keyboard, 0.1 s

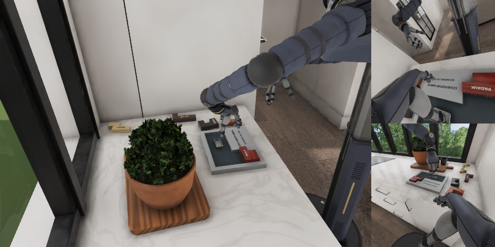R 422 646 1196, 17 81 -57, -96 1 -27, 96, tips 15 -12 123, 21 106 124, 4 106 125, -13 107 122, -28 104 102. L 147 674 1001, 1 100 0, -71 0 -70, 88, tips 14 5 124, 24 -98 125, 7 -98 125, -10 -40 66, -22 -39 59. Base. Camera 1649, -3 53 85, 100 6 0

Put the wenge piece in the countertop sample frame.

L> a15 r1 w21 q8 x1
